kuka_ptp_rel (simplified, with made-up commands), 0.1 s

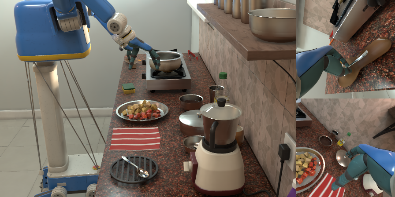R joints 9 142 -46 128 -30 6 155, 401 -462 289, 0 0 -100, 100 0 0, 96, tips 15 -12 123, 21 106 124, 4 106 125. L joints 5 95 -55 104 12 -34 84, 392 582 32, -7 29 -96, -97 -26 0, 0, tips 15 -36 125, 16 -57 126, 6 -43 72. Torso joints 687. Base. Camera 288 -1967 736, 8 93 -37, 100 -10 -3

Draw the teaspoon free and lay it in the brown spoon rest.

L: PTP_REL {A1 0.04, A2 0.94, A3 0.13, A4 0.70, A5 0.63, A6 0.05, A7 -0.06}
L: GRIP(11.2)
